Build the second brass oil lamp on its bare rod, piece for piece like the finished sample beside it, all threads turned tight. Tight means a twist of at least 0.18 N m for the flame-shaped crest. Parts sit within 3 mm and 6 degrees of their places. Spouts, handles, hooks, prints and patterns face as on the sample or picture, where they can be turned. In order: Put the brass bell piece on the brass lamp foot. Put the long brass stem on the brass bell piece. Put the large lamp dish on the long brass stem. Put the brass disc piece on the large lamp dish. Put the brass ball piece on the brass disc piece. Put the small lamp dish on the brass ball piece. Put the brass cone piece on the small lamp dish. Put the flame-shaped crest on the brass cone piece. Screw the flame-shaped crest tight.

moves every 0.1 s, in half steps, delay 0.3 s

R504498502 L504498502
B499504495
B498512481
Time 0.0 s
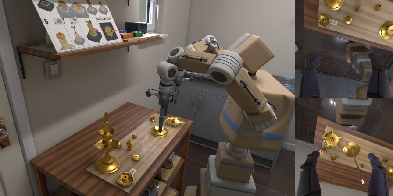C524 R554628542500600500477500403126t500426646i500574647e601549573 L525619449500600500523500597126t500575646i500426647e572546419

B497524463
B497535446
B496542437
B496546431
L501498498 B496543436
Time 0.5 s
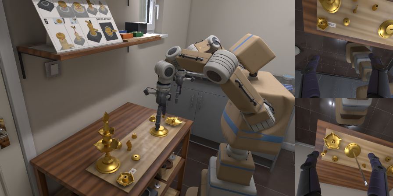C524 R557628542500600500470500405126t500426646i500574647e605549570 L521619451500600500530500595126t500575646i500426647e568546418

B497537444
B497526461
B498514478
hold
hold
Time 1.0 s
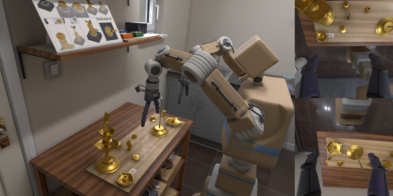C524 R565628539500600500451500413126t500426646i500574647e618549557 L510619457500600500549500587126t500575646i500426647e549546416

hold
hold
hold
hold
R503498501
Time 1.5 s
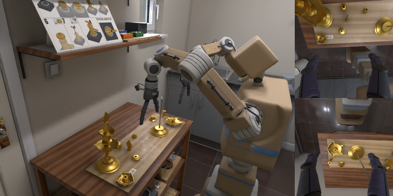C524 R566628539500600500448500414126t500426646i500574647e621549555 L510619459500600500552500586126t500575646i500426647e546546416

hold
hold
R495506504503482503500t500502500i500498500 L500514500503500507500t500498500i500502500
R485518511510464507500t500512500i500488500 L496534502507498515500t500488500i500512500
R475528518517442510500 L494556501512496523500t500488500i500512500
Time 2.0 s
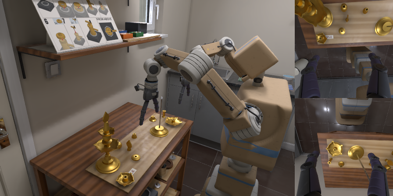C524 R566628539500600500449500414126t500426646i500574647e620549554 L510619459500600500551500586126t500575646i500426647e546546416

R469536523520428511500t500511499i500489499 L490568502516496530500t500489500i500511500
R463540525525418511500t500507499i500490499 L489576505517496534500t500493500i500511500
R462542528526416510500t500506500i500489500 L490578507517494534500t500494500i500511500
R463542530528416509500t500505500i500488500 L490578507519494533500t500495500i500511500e466556473
R463544530530414508500t500506500i500487500e481522502 L490582507520496535500t500495500i500511500e461564482
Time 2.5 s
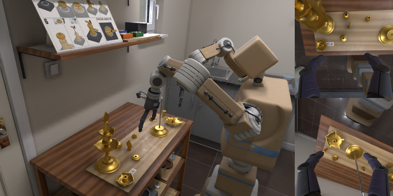C524 R560635543492599510490509401105t500439646i500560647e618550552 L507631460482598508549502587105t500561646i500439647e541551406

R462544528535416504500t500507500i500488500e475534509 L487582506518496536500t500493500i500511500e459576492
R462542528538418503500t500508500i500488500e472542510 L487580506517496534500t500492500i500511500e461578506
R462544528541422499500t500508500i500488500e471544504 L487580506517496534500t500492500i500504500e465582514
R463542530545424497500t500508500i500489500e470544502 L487580506518496536500t500492500i500505500e466592517
R460544529550424495500t500508500i500495500e467556504 L487580506517494534500t500492500i500504500e470604516
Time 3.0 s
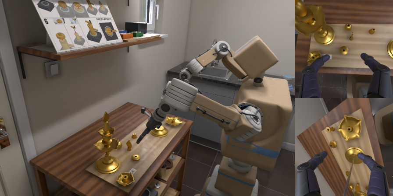C524 R549646550474594524557535426077t500449646i500543647e614555552 L502652462454586521545502590079t500552646i500456647e532566399

R460542529551426492500t500508500i500496500e467566510 L489572505516496530500t500492500e479608503
R462544528554428489500t500511500e470574511 L492556501511496526500t500498500i500509499e489590494
R462544528555432486500t500503500i500493499e471578509 L496538500507498521500t500488498i500523495
R462544528561434484500t500514497i500476493e473582503 L500518500t500498500i500499500
R462544528560436482500t500503500i500496500e477582502
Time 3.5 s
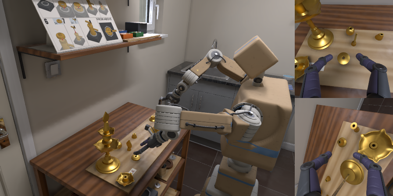C524 R537658558458583537588547495054t500461646i500532647e607567553 L498672463433567530541500591060t500539646i500463647e525589402

R464542527560438482500t500515497i500485496e482584508
R468538527554446484500t500498501i500513503e491572510 L503496503500500500500t500502500
R479530521543460489500e496560511
R486518513530472493500e500540509
R494508507516484497500t500497501e501522506 L504494500
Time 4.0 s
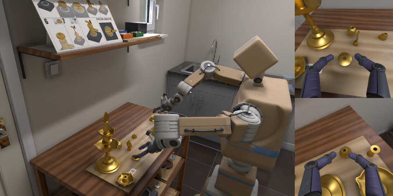C524 R527669565446568549577518561025t500475644i500517644e601586555 L497676463428562531540500592056t500537646i500464647e524597401

R498504505508492499500
hold
hold
R504498500500500500500
hold
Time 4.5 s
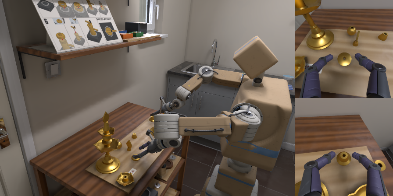C524 R523673568440562551565500576044t500469646i500530646e601595557 L497676463428562531540500592058t500537646i500463647e524597401

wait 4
R505494502 L505494502
L507492501
hold
R504496500
hold
hold
R498512505
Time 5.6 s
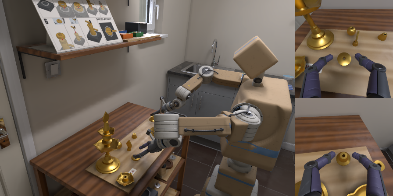C524 R523673568440562551565500576044t500469646i500530646e601594557 L498675463428562531540500592058t500537646i500463647e524597401

R493526510e499532498
R494536507e501546502
R498536505
R501532502
R503522501
hold
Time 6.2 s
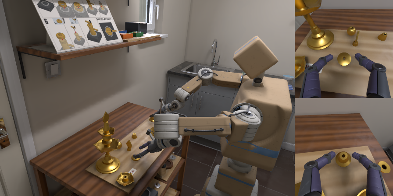C524 R522677569440562551565500576044t500469646i500530646e601599557 L498675463428562531540500592058t500537646i500463647e524597401

R504500500
hold
hold
Rt500505500i500495500
hold
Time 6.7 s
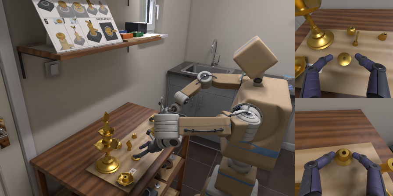C524 R522683569440562551565500576044t500469646i500530646e601603557 L498675463428562531540500592058t500537646i500463647e524597401

Rt500505500
Rt500505500i500496500
Rt500505500i500496500
Rt500505500i500496500
Rt500501500i500496500
Rt500506498i500491498
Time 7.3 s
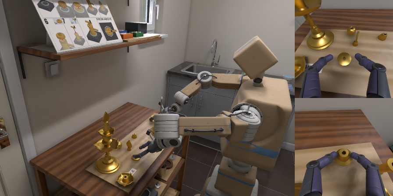C524 R522683569440562551565500576033t500475646i500525646e601603557 L498675463428562531540500592058t500537646i500463647e524597401

Rt500520492i500472488
R503498501t500531484i500458475
Rt500534481i500455471
Ri500455472
Rt500533482
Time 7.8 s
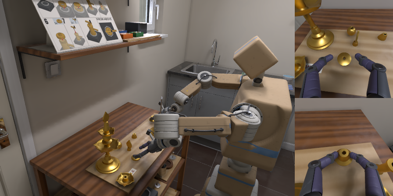C524 R522683569440562551565500576026t500479646i500521646e601603557 L498675463428562531540500592058t500537646i500463647e524597401

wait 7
R503486501
R504472500
R506448499
R510430493500496500500
R523414479500488500500
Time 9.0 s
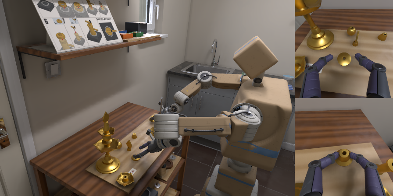C524 R522682569440562551565500576023t500480645i500521646e601603557 L498675463428562531540500592058t500537646i500463647e524597401

R537410461500478500500
R546410451500472500500
R551410447500470500500
R550412445500470500500
R549412443500470500500
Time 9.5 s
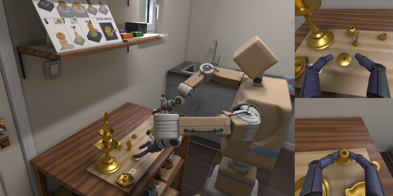C524 R526666565436562546558500581023t500480645i500521646e604590563 L498675463428562531540500592058t500537646i500463647e524597401

R545412443500470500500
R542408442500468500500
R537408442500468500500
R533408441500468500500
R527410442500468500500e546450510
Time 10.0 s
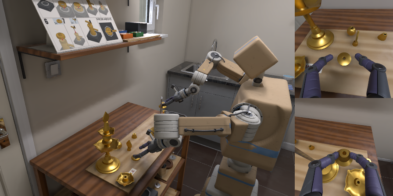C524 R537644551426561527535500594023t500480645i500521646e614572570 L498675463428562531540500592058t500537646i500463647e524597401

R521416445499470498500
R516438458499478498500
R509456472500486500500
R504474485
R503484492500496500500
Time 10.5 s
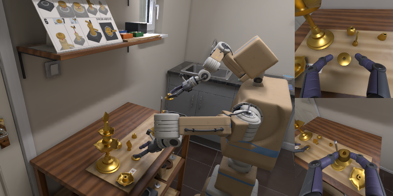C524 R544622536421562507508500600023t500480645i500521646e625558573 L498675463428562531540500592058t500537646i500463647e524597401

R505492496
hold
hold
hold
hold
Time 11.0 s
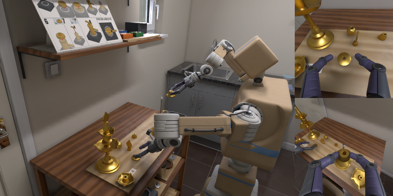C524 R545616531422562501501500600023t500480645i500521646e628555573 L498675463428562531540500592058t500537646i500463647e524597401

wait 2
R487496501
R470496500
R452496500
R446496498
R455500498
R470504500499500503500
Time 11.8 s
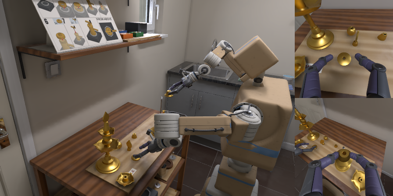C524 R540616532422562501501500600023t500480645i500521646e626557573 L498675463428562531540500592058t500537646i500463647e524597401

R487506501
R498508501
R504508500
R504508500
R504506500
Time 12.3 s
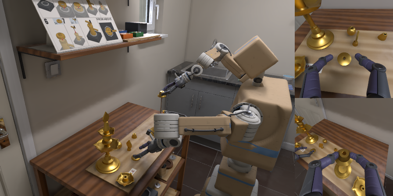C524 R531618531421562501501500600023t500480645i500521646e621560570 L498675463428562531540500592058t500537646i500463647e524597401

R504506500
hold
hold
hold
R504520500t500532483i500454471
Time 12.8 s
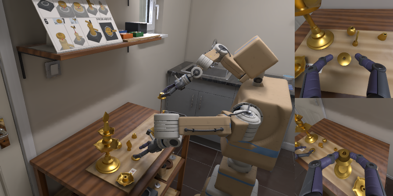C524 R531621531421562501501500600023t500480645i500521646e620562571 L498675463428562531540500592058t500537646i500463647e524597401

R504546500
R503570501
R503580501
R504590500
R504592500e476560504
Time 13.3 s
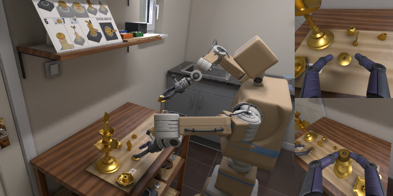C524 R531626531421562501501500600023t500480645i500520645e619565571 L498675463428562531540500592058t500537646i500463647e524597401

R504592500e480560505
R504590500
R504592500
R504590500
R504580500
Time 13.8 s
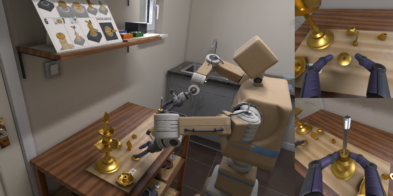C524 R531651531421562501501500600023t500480645i500520645e613578573 L498675463428562531540500592058t500537646i500463647e524597401

R504568500
R504546500
R504526500
R504508500
hold
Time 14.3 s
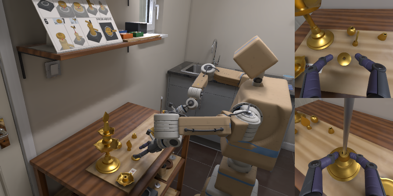C524 R531673531421562501502500600023t500480645i500520645e610595573 L498675463428562531540500592058t500537646i500463647e524597401

R503498501
L503496503
hold
hold
R503500501t500525489i500463481
Rt500509497i500486496
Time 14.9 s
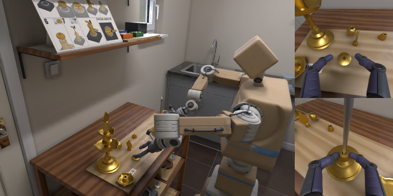C524 R531675531421561501501500600024t500480645i500520645e609597573 L498675463428562531540500592058t500537646i500463647e524597401

Rt500499500i500501500
Rt500497500i500503500
Rt500496500i500504500
Rt500493500i500507500
Rt500493500
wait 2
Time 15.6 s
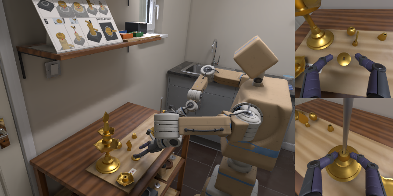C524 R531675531421562501501500600031t500476645i500524646e609597573 L498675464428562531540500592058t500537646i500463647e524597402

hold
Rt500500501i500500501
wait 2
R520482500
R538468501
R551460510500504500500
R549464526500508500500
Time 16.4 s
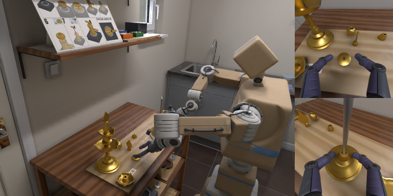C524 R531675531421562501501500600043t500470646i500530647e609597573 L498675464428562531540500592058t500537646i500463647e524597402

R537474554500516500500
R523486580500522500500
R514494599500528500500
R511496607500530500500e530492528
R511496609502530499500
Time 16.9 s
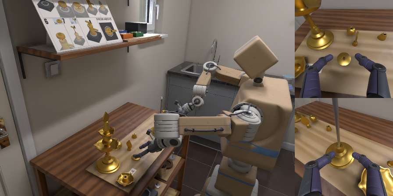C524 R541668537421561505507500600043t500470646i500529647e614592579 L498675464428562531540500592058t500537646i500463647e524597402

R511496607502530499500
R511498603500528500500
R509498594500528500500
R510498570500520500500
R506496548502514499500
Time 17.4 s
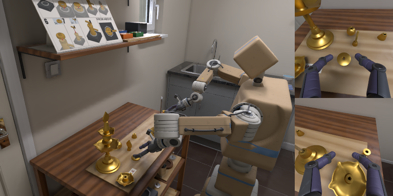C524 R544667564425562524531500595043t500470646i500529647e623590586 L498675464428562531540500592058t500537646i500463647e524597402

R504496524502508499500
R502496510501504502500
hold
R503498501
hold
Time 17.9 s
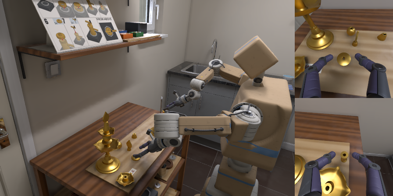C524 R545667581430562536546500589043t500470646i500529647e627590590 L498675464428562531540500592058t500537646i500463647e524597402

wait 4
R501498497
hold
R501496497
hold
hold
